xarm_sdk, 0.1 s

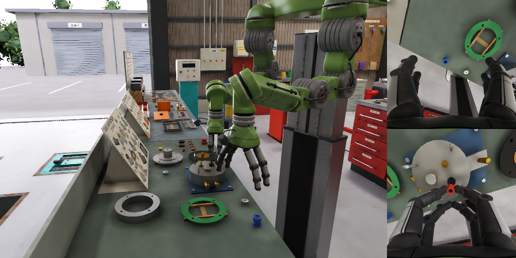R 407 -76 124, 0 0 -100, -64 -77 1, 10, tips 18 -14 146, 18 12 146, -18 6 146, -18 -5 146. L 536 239 185, 0 -1 -100, 15 -99 1, 126, tips 18 74 147, 18 -74 147, -18 -74 147, -18 74 147. Base. Camera 996 768 519, -48 -83 -28, -87 50 -1
right.set_servo_cartesian([407.1, -75.6, 124.1, 179.7, 0.0, -39.7])
right.set_gripper_position(67)
right.move_thumb(18.5, -13.9, 146.1)
right.move_index(18.4, 12.0, 146.1)
right.move_middle(-18.4, 6.2, 145.9)
right.move_ring(-18.4, -4.9, 146.1)
left.set_servo_cartesian([536.3, 239.4, 184.7, 179.6, 0.1, 8.4])
left.set_gripper_position(850)
left.move_thumb(18.4, 74.0, 146.6)
left.move_index(18.4, -74.1, 146.5)
left.move_middle(-18.4, -74.1, 146.5)
left.move_ring(-18.4, 74.1, 146.5)
base.move(0.0, 0.0, 0.0)

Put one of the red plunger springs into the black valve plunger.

right.set_servo_cartesian([407.5, -74.6, 106.5, 180.2, 0.0, -37.0])
right.set_gripper_position(0)
right.move_thumb(18.5, -5.3, 142.6)
right.move_index(18.4, -0.5, 140.7)
right.move_middle(-18.4, -5.8, 139.8)
right.move_ring(-18.4, 7.6, 139.9)
left.set_servo_cartesian([536.9, 239.3, 184.4, 179.7, 0.1, 8.4])
base.move(0.1, 0.0, 0.0)
